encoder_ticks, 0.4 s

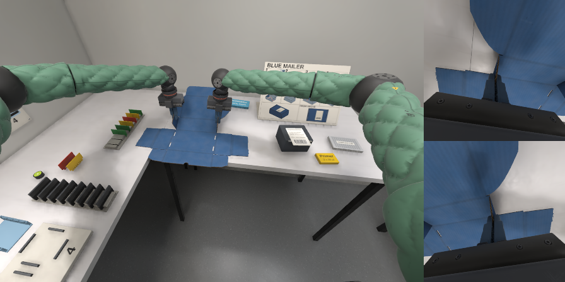R joints 87 36 -96 92 89 -80 69, 846 -132 868, -1 6 -100, -23 -97 -5, 2. L joints 95 26 -108 79 100 -75 35, 903 81 867, -4 -4 -100, -28 -96 5, 2. Torso joints 623. Base. Head -7 42. Camera 148 -11 1387, 72 -9 -68, -13 -99 0
3043,2460,960,3092,3066,1134,2832,2,3129,2343,821,2951,3189,1195,2447,2,623,0,0,2048,1965,2530

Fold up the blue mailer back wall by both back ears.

3070,2496,880,3303,2673,1195,3085,0,3155,2461,770,3208,2802,1451,2731,0,623,0,0,2048,1965,2530
